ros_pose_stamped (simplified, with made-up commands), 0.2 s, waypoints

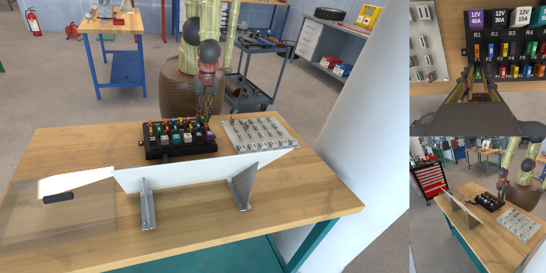R 365 15 73, 1 0 -100, 13 -99 0, 20. Camera 1174 -133 606, -77 16 -61, 13 99 9
pose: {position: {x: 0.3649, y: 0.0149, z: 0.0731}, orientation: {x: 0.998, y: 0.067, z: 0.005, w: 0.001}}
gripper: {position: 0.0200}

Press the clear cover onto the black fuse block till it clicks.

pose: {position: {x: 0.3650, y: 0.0143, z: 0.1031}, orientation: {x: 0.998, y: 0.066, z: 0.003, w: -0.002}}
